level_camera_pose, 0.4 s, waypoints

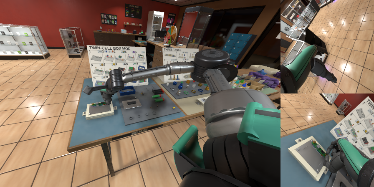R -157 363 397, -4 100 4, -61 -5 79, 0, tips 18 36 106, 20 56 108, 6 44 72, -10 40 65, -21 40 59. L -543 102 -3, 0 100 0, 95 0 -31, 96, tips 15 12 123, 21 -106 124, 4 -106 125, -13 -107 122, -28 -104 102. Base. Head -40 30. Camera 400, 5 58 81, 100 -9 0
R461591349496600504439495579000t500500500i500500500m500500500r500500500l500500500 L364526249500600500595500469096t500500500i500500500m500500500r500500500l500500500 B500500500 E500500

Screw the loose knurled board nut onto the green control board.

R461591349496600504439495579003t503497499i499504499m500500499
